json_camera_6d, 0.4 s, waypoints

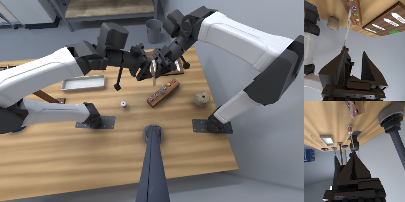R 23 -107 529, -69 60 40, 50 80 -34, 0. L -18 -125 531, 79 -4 61, -36 -83 42, 51. Camera 623, 0 -42 -91
{"right": {"position": [0.023, -0.107, 0.529], "rotation": [0.527, 0.037, 0.849, 0.498, 0.796, -0.344], "gripper": 0.000}, "left": {"position": [-0.018, -0.125, 0.531], "rotation": [-0.492, 0.552, 0.673, -0.361, -0.833, 0.419], "gripper": 0.051}}

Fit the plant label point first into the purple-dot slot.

{"right": {"position": [0.014, -0.062, 0.551], "rotation": [0.459, -0.032, 0.888, 0.659, 0.683, -0.316], "gripper": 0.000}, "left": {"position": [-0.048, -0.161, 0.548], "rotation": [-0.456, 0.613, 0.645, -0.504, -0.775, 0.380], "gripper": 0.060}}
